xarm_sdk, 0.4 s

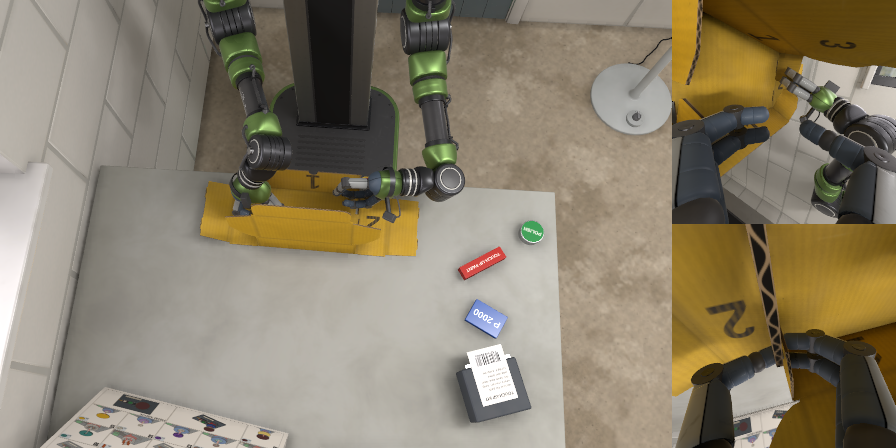R 529 -110 27, 39 18 -90, 2 98 20, 0, tips 0 -7 128, 12 7 128, -12 8 129. L 482 64 116, 14 -89 -44, 7 -43 90, 29, tips 0 24 130, 12 -23 130, -12 -21 130. Base. Camera 969 108 1435, -30 -3 -95, -8 100 -1
right.set_servo_cartesian([529.0, -110.3, 27.1, 167.4, 22.1, 174.0])
right.set_gripper_position(0)
right.move_thumb(0.0, -7.3, 128.2)
right.move_index(11.5, 6.7, 128.5)
right.move_middle(-11.5, 7.6, 129.3)
left.set_servo_cartesian([481.8, 64.3, 116.1, 115.9, 0.1, 8.9])
left.set_gripper_position(197)
left.move_thumb(0.0, 24.2, 129.6)
left.move_index(11.5, -22.8, 130.4)
left.move_middle(-11.5, -21.5, 130.4)
base.move(0.0, 0.0, 0.0)

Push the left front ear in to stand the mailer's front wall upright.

right.set_servo_cartesian([527.8, -111.0, 20.0, 167.4, 21.5, 174.0])
right.move_thumb(0.0, -1.3, 126.4)
right.move_index(11.5, -4.0, 120.0)
right.move_middle(-11.5, -1.9, 123.9)
left.set_servo_cartesian([510.7, 62.3, 96.0, 115.9, 0.2, 9.0])
left.set_gripper_position(205)
left.move_thumb(0.0, 23.9, 129.9)
left.move_index(11.5, -22.8, 131.1)
left.move_middle(-11.5, -23.5, 130.9)
base.move(0.0, -0.1, 0.0)
